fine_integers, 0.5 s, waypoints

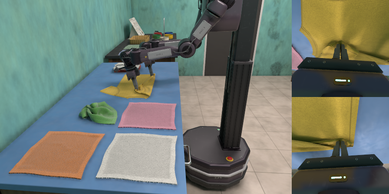R 470 -115 784, -21 0 -98, -1 -100 0, 4. L 545 164 786, -22 0 -98, -1 -100 0, 3. Base. Camera 335 1424 1285, 11 -91 -41, -99 -10 -4
47037,-11547,78386,31223,-194,-3343,444,54488,16372,78552,-31205,118,3500,330,0,0,0

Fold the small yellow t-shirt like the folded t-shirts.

49157,-11827,78540,31217,-193,-3342,626,54798,16340,78574,-31202,113,3495,507,11,-4,0
